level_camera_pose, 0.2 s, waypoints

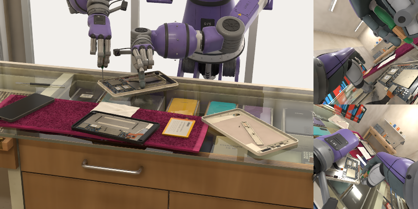R -150 473 1424, -5 99 -13, 16 -12 -98, 13, tips 15 32 124, 24 60 125, 6 61 125, -10 40 66. L -31 493 1347, 13 64 -75, 2 76 65, 46, tips 15 -6 121, 15 -90 124, 6 -44 74, -10 -40 66. Camera 538, 1 39 92, 100 -2 0
R463618606495599487516488402013t500500500i500500500m500500500r500500500 L492623587513564425502576565046t500500500i500500500m500500500r500500500

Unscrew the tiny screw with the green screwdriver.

R463619606489599490472487405014t499499501r500500499 L492624587513564425502576565046t500501499
